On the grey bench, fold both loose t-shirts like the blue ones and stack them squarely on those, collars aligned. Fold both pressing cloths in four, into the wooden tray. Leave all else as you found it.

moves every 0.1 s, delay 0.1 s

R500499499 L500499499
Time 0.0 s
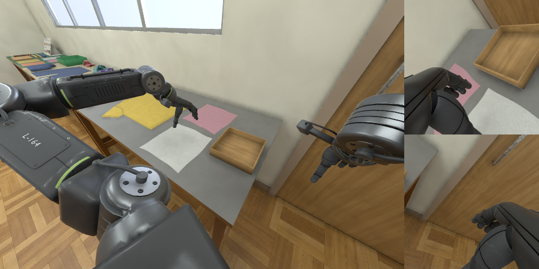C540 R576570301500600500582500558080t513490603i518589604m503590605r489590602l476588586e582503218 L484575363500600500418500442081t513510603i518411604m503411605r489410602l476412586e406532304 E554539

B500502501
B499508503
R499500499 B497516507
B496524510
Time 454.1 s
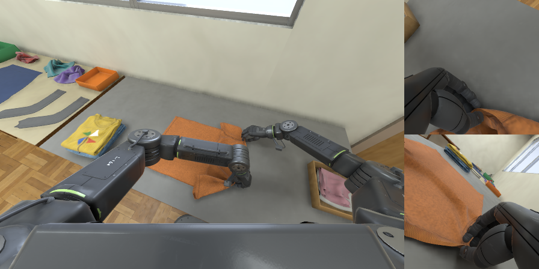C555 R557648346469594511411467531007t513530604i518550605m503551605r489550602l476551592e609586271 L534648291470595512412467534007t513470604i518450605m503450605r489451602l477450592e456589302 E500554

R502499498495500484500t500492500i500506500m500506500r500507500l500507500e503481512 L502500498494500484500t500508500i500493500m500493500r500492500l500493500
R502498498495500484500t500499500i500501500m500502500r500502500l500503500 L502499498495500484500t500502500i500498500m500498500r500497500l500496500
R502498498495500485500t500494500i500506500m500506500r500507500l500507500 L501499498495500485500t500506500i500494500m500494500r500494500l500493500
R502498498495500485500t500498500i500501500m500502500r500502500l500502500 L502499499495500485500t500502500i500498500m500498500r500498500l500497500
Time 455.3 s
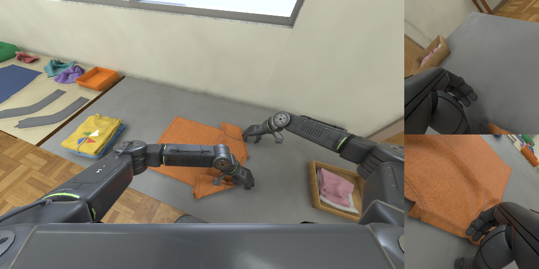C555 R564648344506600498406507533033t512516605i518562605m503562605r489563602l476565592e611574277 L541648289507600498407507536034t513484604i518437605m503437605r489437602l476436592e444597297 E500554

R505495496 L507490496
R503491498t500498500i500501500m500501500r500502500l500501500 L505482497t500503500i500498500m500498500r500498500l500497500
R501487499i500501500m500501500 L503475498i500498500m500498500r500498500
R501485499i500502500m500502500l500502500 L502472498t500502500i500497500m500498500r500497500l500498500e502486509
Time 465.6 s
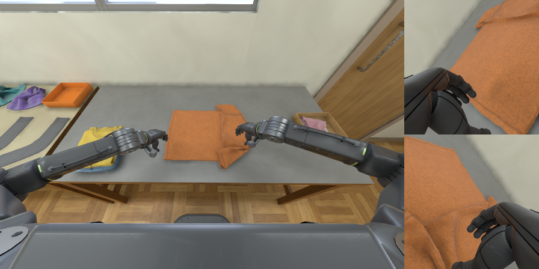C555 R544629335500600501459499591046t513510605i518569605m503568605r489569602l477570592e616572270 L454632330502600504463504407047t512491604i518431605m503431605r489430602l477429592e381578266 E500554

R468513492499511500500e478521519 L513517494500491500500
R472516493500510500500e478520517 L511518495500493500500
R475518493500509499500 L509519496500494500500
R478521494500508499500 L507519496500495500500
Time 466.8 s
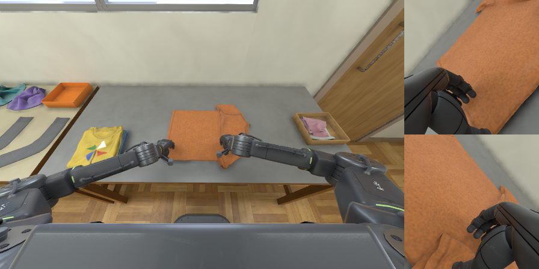C555 R527644332500600500481500598045t513510605i518568605m503568605r489569602l477570592e601588280 L461646327501600504478504403047t512491604i518431605m503431605r489430602l477429592e389591267 E500554

R500499499 L500499499
hold
hold
R501499499
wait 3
R500502499 L500502499
R499505500501499500500 L499504498
R498509500 L499507497
R498511500500498500500 L498509497
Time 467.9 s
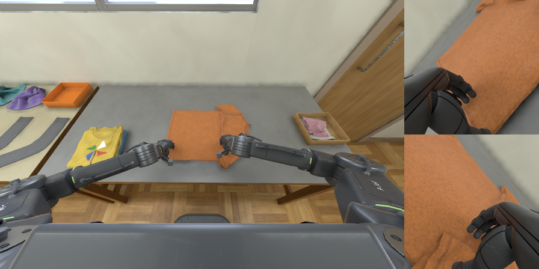C555 R527645332500600500480500598045t513510605i518568605m503568605r489569602l477570592e601589279 L460647327501600504478504403047t512491604i518431605m503431605r489430602l477429592e389591266 E500554

R498512499 L498510497
R498512499500498500500 L499510497
R498511499 L499509497
R499509499t500503500i500498500m500498500r500497500l500499500 L499507498t500499500r500502500l500502500e501500501
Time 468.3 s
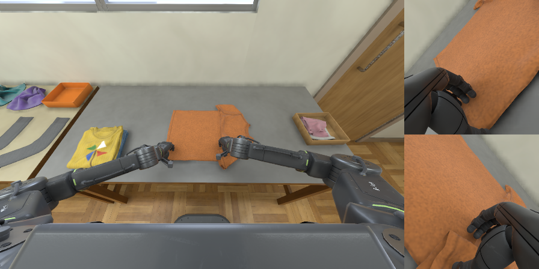C555 R526649332501600500478500598045t513510605i518568605m503568605r489569602l477570592e600590279 L460650327501600504478504403047t512491604i518431605m503431605r489430602l477429592e389592265 E500554

R500506499t500505500r500493500l500494500 L499504499t501494500i500503500m500501500r500507500l500506500
R500503498t500512498i500494499m500497499 L500502501t500497500i500502500m500502500r500502500l500501500
R500501497t501518497i499490499m500495499r500495500l500494500 Lt500496500m500501500r500504500l500504500
R501500497t501517496i499490499m500494499r500496500l500496500 L501501502t501491499i500504499m500503499r500503500
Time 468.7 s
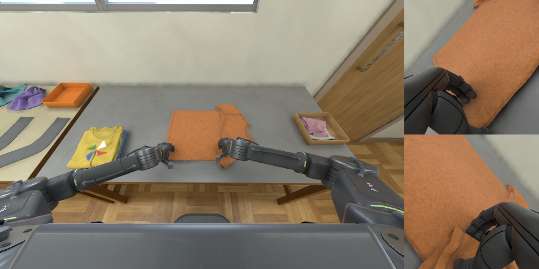C554 R526651332500600500478500597029t513521603i518562605m503564605r489562602l477564592e599591279 L460652327501600504478504403045t512490604i518433605m503432605r489434602l477432592e389592266 E500554

R501500497t501513497i500492499m500493499r500495500l500495500 L500501503t501484498i499507499m500504499
R501500496t501508498i500493499m500493499r500494500l500494500 L501501503t502480497i499509499m500505499r500503500l500502500
R501499496501499500500t500505499r500494500l500495500 L501501502501500500500t501484497i500509499m500506500r500503500l500503500
R501499496t500504500i500495500m500495500r500495500l500495500 L501500502t501489498i500508499m500506500r500505500l500505500
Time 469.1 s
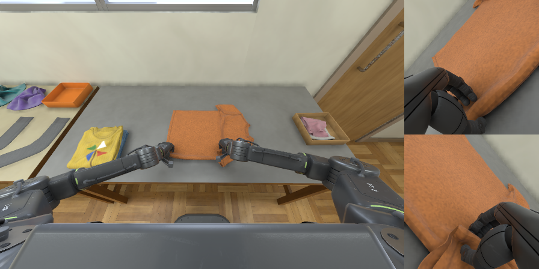C555 R526651331500600500478500597008t514534601i517552604m503556604r489556602l477557592e600591278 L460652328501600504478504403020t514472602i517441604m503437604r489438602l477436592e390592266 E500554

R501499496i500497500r500496500 Lt500493498i500508499m500506500r500506500l500506500
R501499496501500501500t500504499i500496499m500496500r500496500l500496500 L500500502501500500500t500494499i500507499m500506500r500506500l500506500
R501500496i500496499m500496500r500496500l500496500 L500500502i500506499r500505500l500505500
R501500496t500504499i500495499r500496500l500496500 L501500502t500496499i500505499m500504500r500504500l500504500
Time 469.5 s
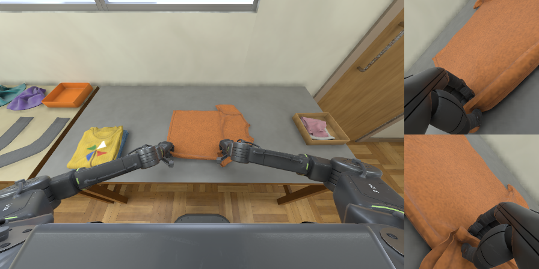C555 R526651330500600501477499597003t514536601i517550604m503552604r489551603l477553592e601592277 L460652329501600505478505403005t514464601i517449604m503445604r489445602l477443592e390593266 E500554

R501499496501500500500t500505499i500495499m500497500 L501499502t500496499i500504499m500504500r500504500l500504500
R500499496t500506498i500494498m500497499l500498500 L501499502t500495499i500504500l500504500
R500499496501500500500t500508497i500493498m500497499r500497499l500498500 L501499502501500500500i500505499m500503499r500503500
R501500496m500497499 L501500502t500495499m500503500r500503500l500503500
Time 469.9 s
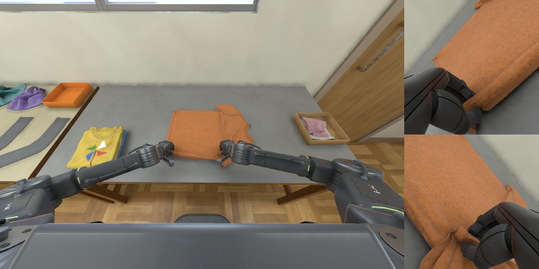C555 R526651329500600502477498597001t514536601i518549604m503550604r489549603l477550592e601592277 L460652330501600505478505403002t514463601i518450604m503448604r489449602l477448592e390593267 E500554

R501500497501500500500 L501500502t500494497i500506498m500504499r500503500l500503500
Rt500508497m500497499l500499500 L500500502t500493497
R500500498502500501500i499493498m500496499r501498500 Li499507498r500502500
Rt500509497i499492498l500499500 L500499501501499500500
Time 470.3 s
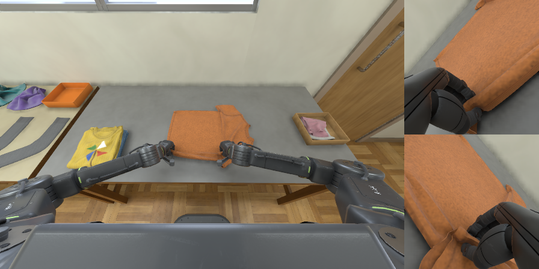C555 R527651328500600503477497597001t514536602i518549604m503550604r489547602l476548592e601592276 L461652330501600506478506403001t514463601i518450604m503450604r489452602l477451592e391593267 E500554

hold
Rt500510496m501496499r500498500l500498500 Lm501503500l500501500
Ri500491497r500497500 Li500507498
Rm501495499 L500500499t500492497r500501500
Rt501511496m500495498 Li500508498m500503499l500501500
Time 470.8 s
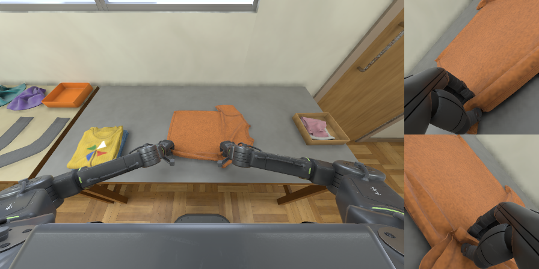C555 R527651328499600504477495597001t514535602i518549605m504548605r490545603l476546592e602592275 L461652331501600507478507403000t514464601i517451605m504451605r489454602l477452592e391593267 E500554

R501499499 Lt500491497
R501496499i499491497l501499500 Lr500501500l500501500
R501493498501499500500 Li500509497m500504499r500502500l500501500
R501489497501498500500t500512495i499490496 Lt500490496
R502486497501497500500m500495498r500499499e507490502 Ll500501500
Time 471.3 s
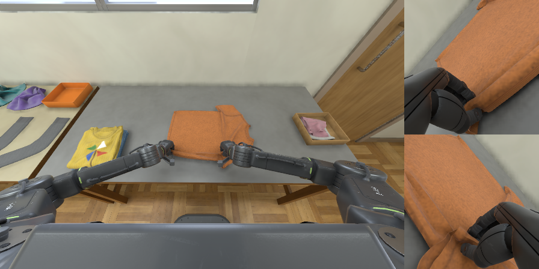C555 R527649328499600505476495597000t514536603i517549605m503548605r490544603l477545592e602591275 L461652331501600507478507403000t514464602i518451605m504452605r489455603l477453592e391593267 E500554

R502484497501496500500
R502484496501496500500r500499500
R502486496501496500500
R501488497
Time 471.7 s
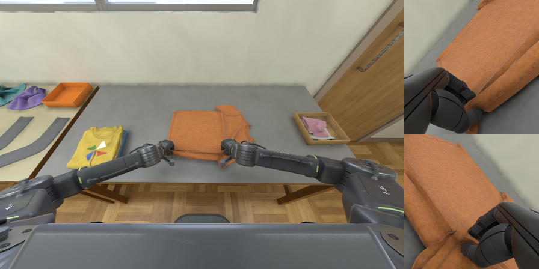C555 R527645327499600506472494596000t514536603i517549605m503548605r490543602l477545592e604589276 L461652331501600507478507403000t514464602i518451605m503452605r489456602l477454592e391593267 E500554

R501492498
hold
hold
hold
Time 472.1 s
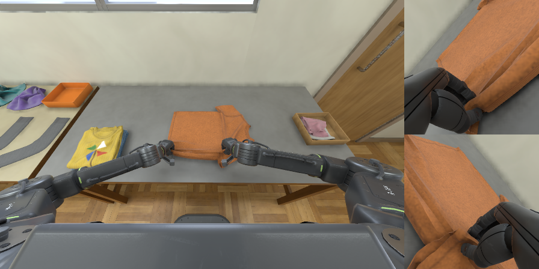C555 R528642327498600506471494595000t514536603i517549605m503548605r490543602l477544592e606587275 L461652331501600507478507403000t514464602i518451605m503452605r489456602l477454592e391593267 E500554

Rl500499500
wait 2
R501497498501499501500
R503495496502497501500
R504492494502496501500
R505489492502495501500
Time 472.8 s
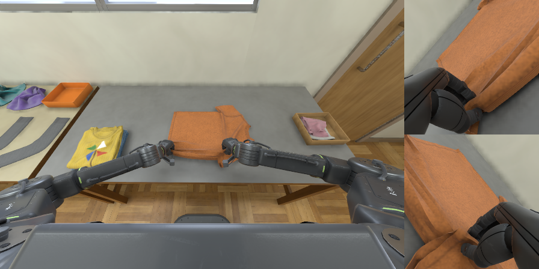C555 R528641326497600508469492595000t514536603i517549605m503548605r490543602l477544592e607586274 L461652331501600507478507403000t514464602i518451605m503452605r489456602l477454592e391593267 E500554

R506487491503495501500
R507487491503494501500
R507487491503494501500
R506488492502494501500
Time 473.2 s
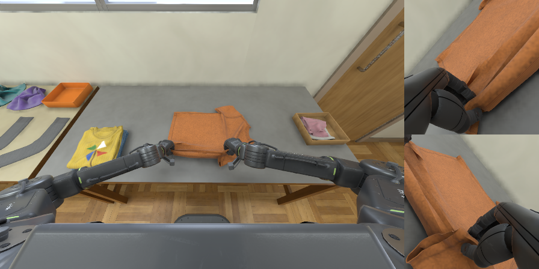C555 R530637323496599511463489592000t514536603i517549605m503548605r490543602l477544592e611583271 L461652331501600507478507403000t514464602i518451605m503452605r489456602l477454592e391593267 E500554

R506489493502495501500
R505491494502496501500
R504494495
hold
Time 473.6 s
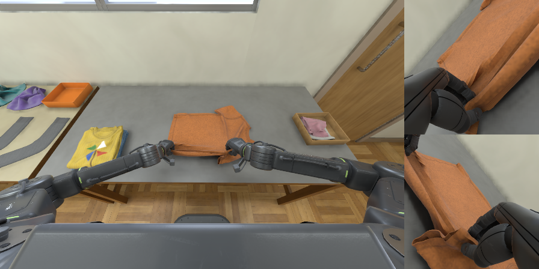C555 R531634322494599512459486590000t514536602i517550605m503548605r490543602l477544592e613581269 L461652331501600507478507403000t514464602i518451605m503451605r489456602l477454592e391593267 E500554

R501498498
Lt500489496
hold
Ri500489496 Li499510497m500504498l500501500
L499500500500500500500r500501500
Lm500505498
Li499511496
Lt500488495l500501500
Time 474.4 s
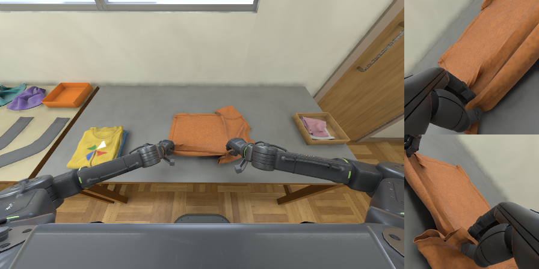C555 R532634321494599513458486590000t514536602i517550605m503548605r490543602l477544592e614580268 L461652331502600507478507403000t514464603i518451606m503452605r489457603l477455592e391593267 E500554

L499501499
hold
Lr500501500
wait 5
R499501502499501499500
R498503505498502499500
R496505508497503499500
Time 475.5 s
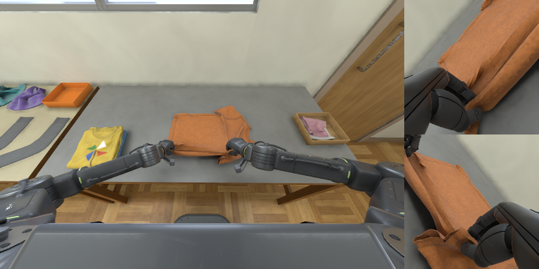C555 R531634322495599512459487590000t514536602i517550605m503548605r490543602l477544592e613580269 L461652331502600507478507403000t514463603i518451606m503452605r489457603l477456592e391593267 E500554

R495506510497504498500
R494507512496504498500
R494509513496505498500
R494510513495505498500
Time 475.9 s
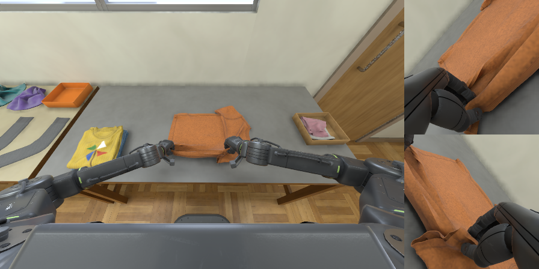C555 R530636325497600508462491592000t514536603i517549605m503548605r490543602l477544592e611582272 L461652331502600507478507403000t514463603i518451606m503452605r489457603l477456592e391593267 E500554

R493512513495506498500
R494512512496506498500e485506515
R494513511497506499500
R495514510498506499500
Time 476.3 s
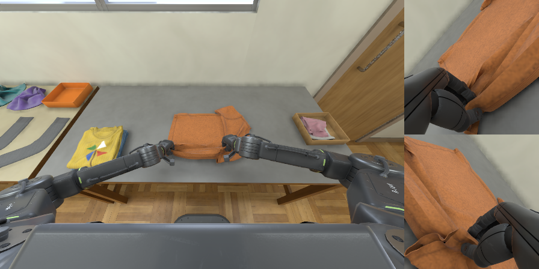C555 R528640329499600503468497595000t514536603i517549605m503548605r490543602l477544592e606585277 L461652331501600507478507403000t514463603i518451606m503452605r489457603l477456592e391593267 E500554

R495514509499505499500
R496514507499505499500
R496513506499504499500
R497512505499504500500
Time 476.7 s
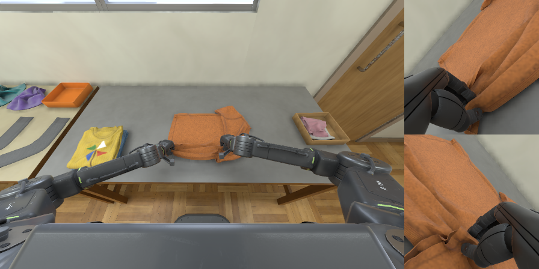C555 R526646333500600501474499597000t514536603i517549605m503548605r490543602l477544592e601588280 L461652331501600507478507403000t514464603i518451606m503452605r489457603l477456592e391593267 E500554

R498510504499503500500
R499506502t500508497i500492497m501496498r500501500l500502500
R500503501500501500500t499498500i500498499m501500499r500506500l500504500
R500500500t499492502i501502500m501503500r500507500l499508500
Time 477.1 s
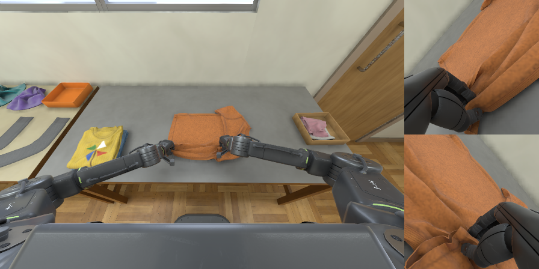C555 R526648334500600500477500597001t514535603i517549605m503549605r490544602l477546592e600589280 L461652331502600507478507403000t514464603i518451606m503452605r489457603l477456592e391593267 E500554

Rt499491502m500503500r500507500l500505500
Rt499492502i501503501r500505500l500505500
Ri500503500m500502500r500504500l500505500
Rt500497500i500504500m500503500r500504500l500506500
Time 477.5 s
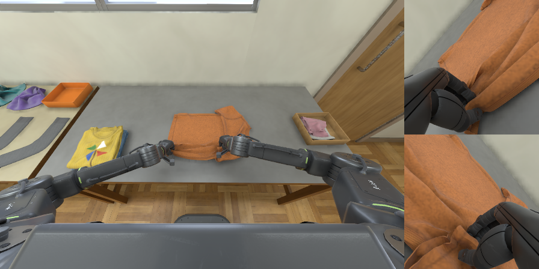C555 R526648334500600500477500597013t512526605i518552606m503552605r490552602l477553592e600589280 L461652331502600507478507403000t514464603i518451606m503452605r489457603l477456592e391593267 E500554

R500499499
hold
Rt500498500m500502500r500502500
Rt500497500i500503500m500503500r500503500l500503500
Rt500497500m500503500
